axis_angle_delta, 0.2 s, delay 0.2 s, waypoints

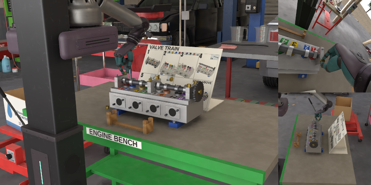R 464 146 174, 0 -1 -100, -94 34 0, 2, tips 15 34 123, 16 58 125, 7 44 66, -9 40 57, -21 40 52. Base. Camera -735 -825 499, 77 57 -27, 59 -81 -3

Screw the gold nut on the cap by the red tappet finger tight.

position: 0.1 0.0 0.0; rotation: 0.01 0.00 -1.00 62.2; gripper: 0.1; thumb: 0.1 1.2 -0.4; index: 0.2 -1.3 -0.5; middle: 0.0 0.1 -0.3; ring: 0.0 0.0 -0.1; little: 0.0 0.0 0.0
base: 0.0 0.0 0.0
